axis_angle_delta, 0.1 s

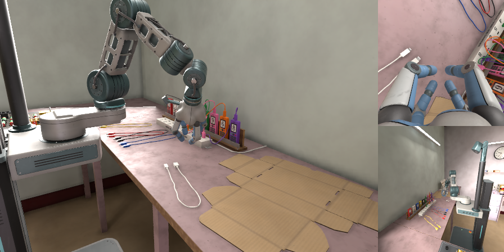R 450 -195 105, 16 38 -91, 98 -14 11, 32, tips 0 -25 158, 26 0 158, 0 25 157, -26 0 158. Base. Camera -42 -921 416, 54 79 -30, 83 -56 1

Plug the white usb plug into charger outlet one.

position: -0.7 -1.0 -0.5; rotation: 0.01 -0.40 0.92 14.9; gripper: 3.2; thumb: 0.0 0.0 0.0; index: 0.0 0.0 0.0; middle: 0.0 0.0 0.0; ring: 0.0 0.0 0.0
base: 0.0 0.0 0.0
